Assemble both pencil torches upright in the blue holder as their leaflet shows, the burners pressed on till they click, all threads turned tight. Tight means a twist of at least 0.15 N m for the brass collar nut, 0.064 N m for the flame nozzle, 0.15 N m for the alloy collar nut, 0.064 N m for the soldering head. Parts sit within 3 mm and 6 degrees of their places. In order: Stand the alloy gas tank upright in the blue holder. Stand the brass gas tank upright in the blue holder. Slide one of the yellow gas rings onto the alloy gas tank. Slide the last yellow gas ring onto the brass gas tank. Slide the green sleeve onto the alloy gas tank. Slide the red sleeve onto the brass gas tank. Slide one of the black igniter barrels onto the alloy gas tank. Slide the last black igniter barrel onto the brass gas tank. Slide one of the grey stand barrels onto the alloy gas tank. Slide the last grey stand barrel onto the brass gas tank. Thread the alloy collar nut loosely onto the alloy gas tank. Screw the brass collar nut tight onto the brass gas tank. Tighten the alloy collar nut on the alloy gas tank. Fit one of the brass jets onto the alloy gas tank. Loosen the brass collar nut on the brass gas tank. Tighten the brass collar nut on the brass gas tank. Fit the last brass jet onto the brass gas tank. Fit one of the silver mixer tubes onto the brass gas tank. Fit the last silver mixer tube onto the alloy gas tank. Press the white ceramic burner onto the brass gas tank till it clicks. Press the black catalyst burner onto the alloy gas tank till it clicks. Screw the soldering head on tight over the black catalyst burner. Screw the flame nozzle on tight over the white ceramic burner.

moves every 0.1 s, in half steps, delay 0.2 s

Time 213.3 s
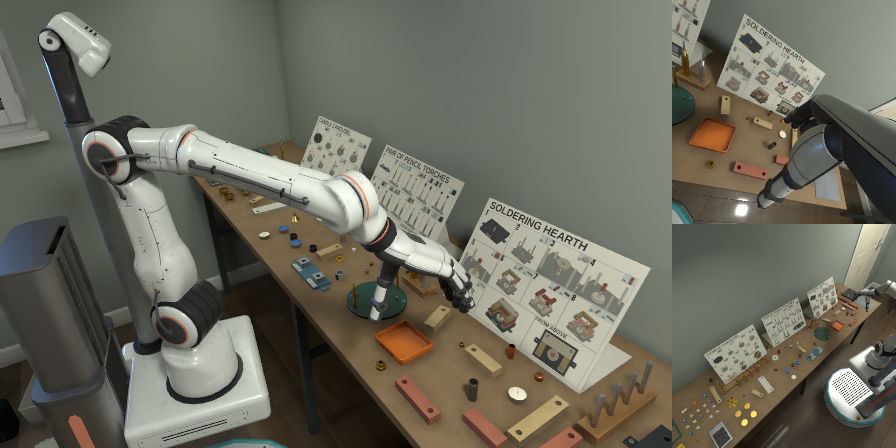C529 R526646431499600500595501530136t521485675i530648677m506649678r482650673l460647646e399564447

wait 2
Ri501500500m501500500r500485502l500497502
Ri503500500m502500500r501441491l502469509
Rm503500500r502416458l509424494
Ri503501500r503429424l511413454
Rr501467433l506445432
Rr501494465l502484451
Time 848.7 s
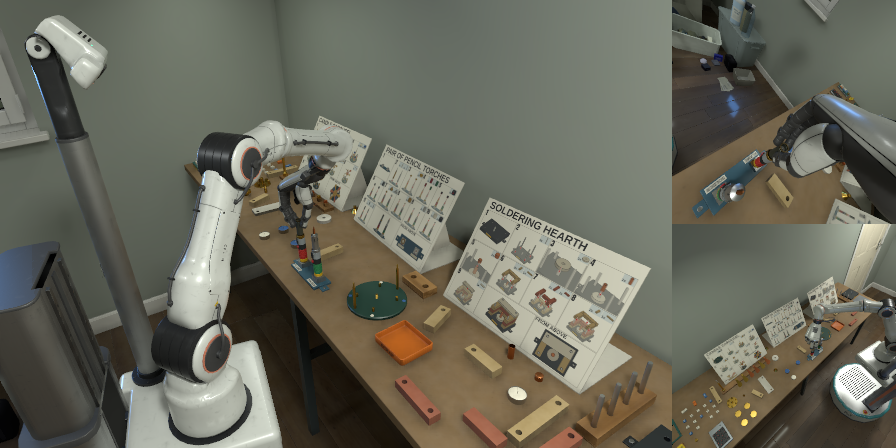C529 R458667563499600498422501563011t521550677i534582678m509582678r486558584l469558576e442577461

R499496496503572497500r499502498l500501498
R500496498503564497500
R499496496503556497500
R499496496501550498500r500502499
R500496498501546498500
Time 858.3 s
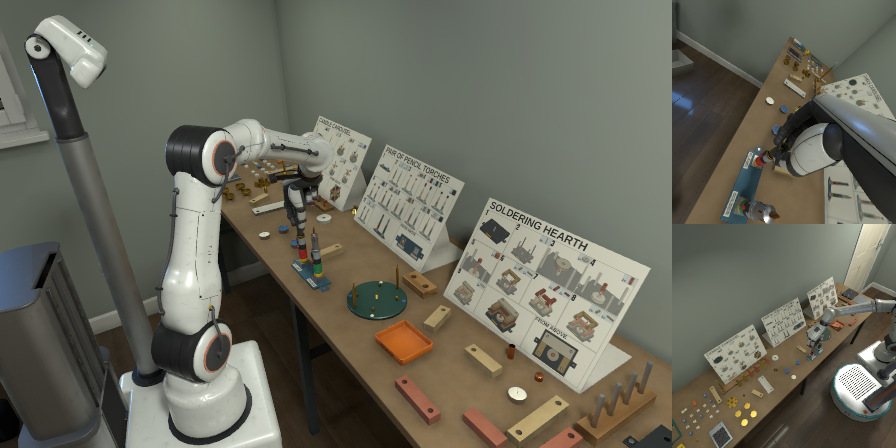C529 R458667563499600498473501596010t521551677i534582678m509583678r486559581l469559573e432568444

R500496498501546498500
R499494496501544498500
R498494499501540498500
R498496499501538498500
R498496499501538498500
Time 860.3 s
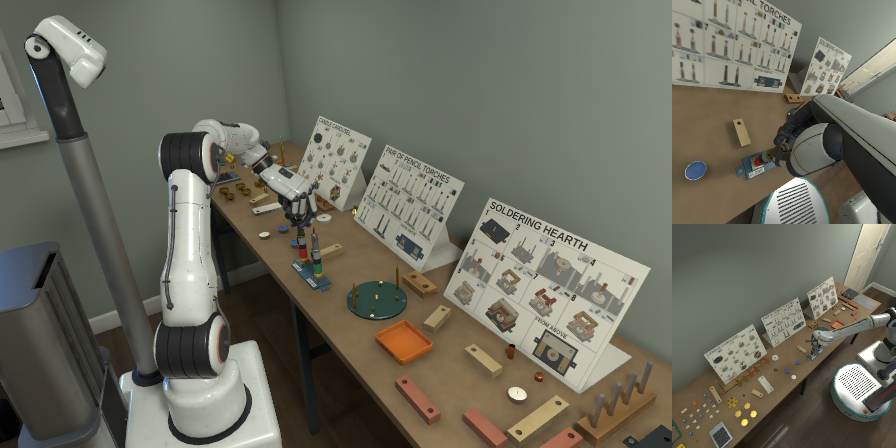C529 R458667563500600501593500463010t521551677i534582678m509583679r485560580l469559573e421577466

R500500498498576500500
R500500498499568502500
R500500498499554502500
R500502500499536502500
R500500498499518502500
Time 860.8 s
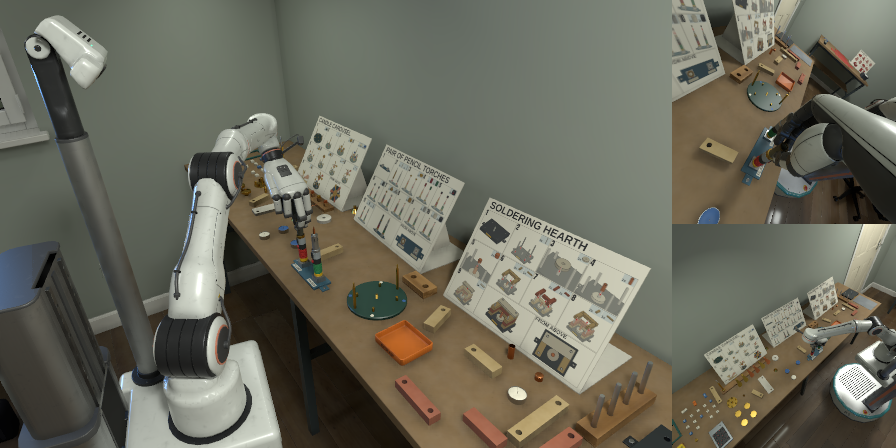C529 R458667563501600500543500409010t521551677i534582678m509583679r485560580l469559573e427597488

hold
R499500496t501509498i499496499r500501499l500500499
Rt501507498i499497499m500495498r500501500l501500500
R500498498500498500500t501506498i500498499m500496498
R499496496500484500500t500502499i500499499m500499499r500499500l500500501
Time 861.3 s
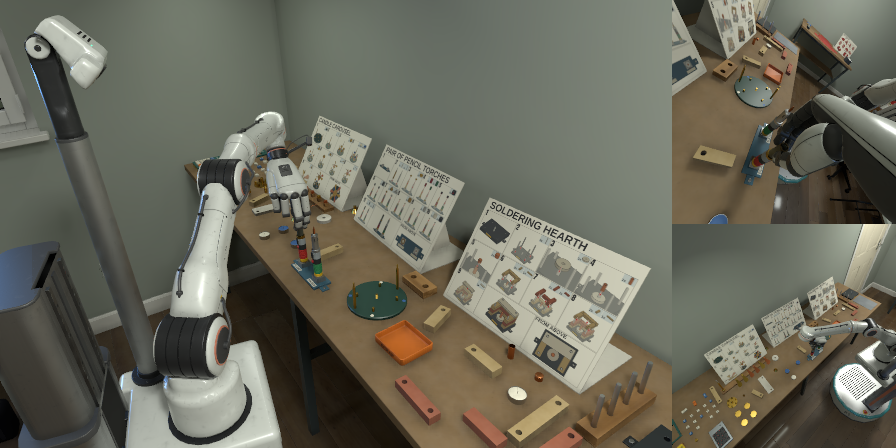C529 R458667563500600499535500406010t521551677i534582678m509583679r486561580l469559572e429600490

R499496496502466500500t499500500i500501500m500501500r500499500
R499496496502446500500t500499500
R499496496501432498500t500498500i500502500m500502500
R497496497501422498500t500498500i500502500m500503500
R499494496502416500500t500495500i500505500m500506500r500500501l501499501
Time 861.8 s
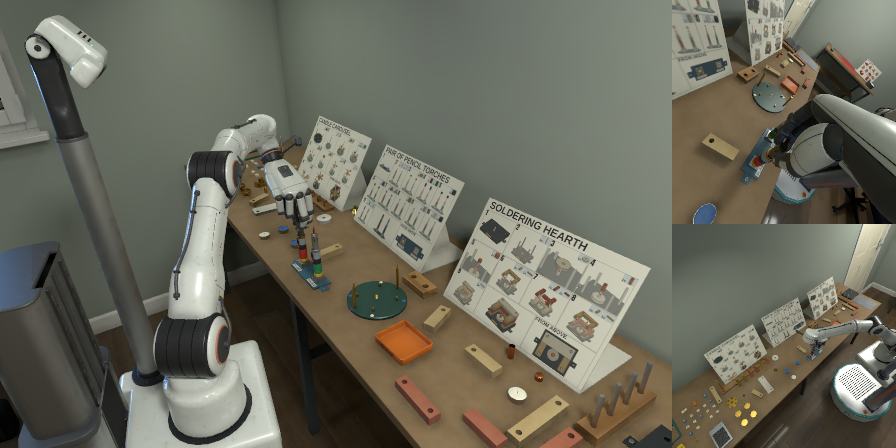C529 R458667563500600499568500427014t521549677i534584678m509584679r486560580l468559573e424590481

R499494496502414500500t500495500i500505500r500497504l501497504
R499494496501408498500i500503500r500498509l501499503
R497496497501406498500l501498507
R499496496502406500500m500500499r500500504
R499496496504406499500r500500503l500500504
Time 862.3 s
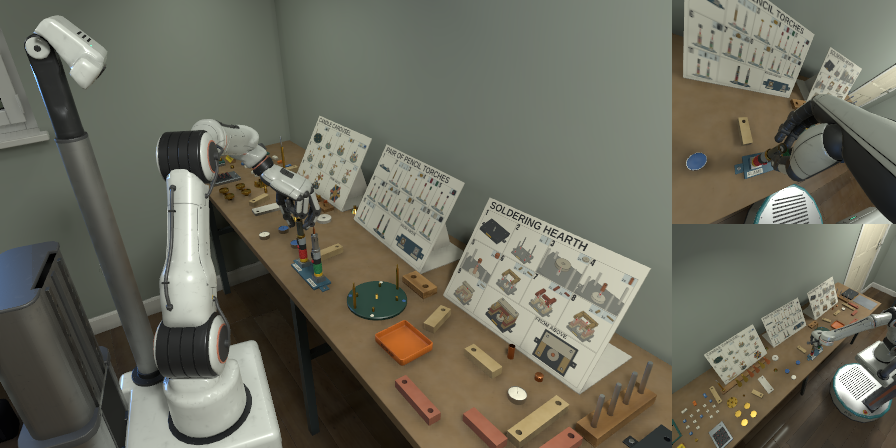C529 R458667563500600498600500502025t521543677i534589678m509590679r486558588l469557577e421573458

R501496496504406499500r500500503l501500502
R501496496504416501500r500500503l501500502
R501496496504434501500r500500503l501499503
R501496496504446501500r500499502
R501496498502452501500
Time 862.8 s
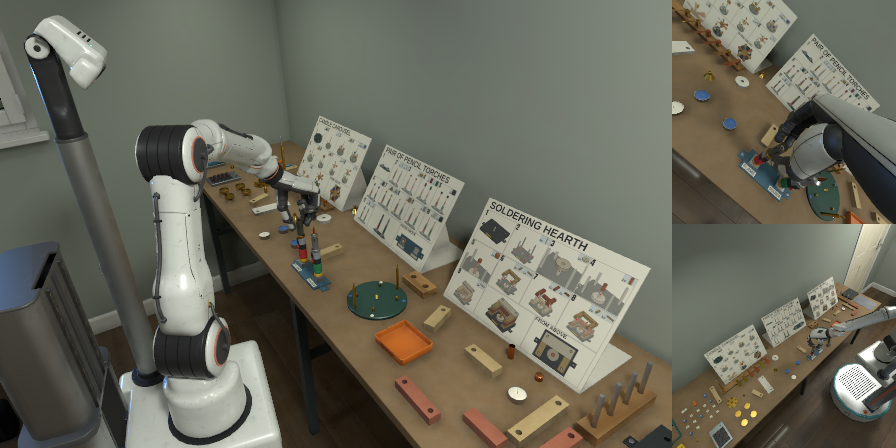C529 R458667563500600498567501574025t521543677i534589678m509590678r486558592l470556583e423566440

R503496497502456501500
R503496497502460500500
R503498497502462500500
R501498498502462501500
R501498498500462502500
